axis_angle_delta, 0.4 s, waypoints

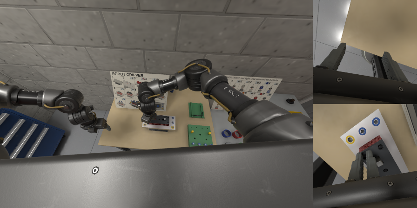R 393 23 116, 1 0 -100, 87 -49 0, 8. L 336 317 151, 0 0 -100, 0 -100 0, 76. Base. Camera 117 -4 793, 51 -3 -86, -6 -100 0

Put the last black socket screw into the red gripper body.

right position: -0.1 -0.1 -0.2; rotation: 0.00 0.00 -1.00 52.6; gripper: 0.0
left position: 0.0 0.0 0.0
base: 0.0 0.0 0.0
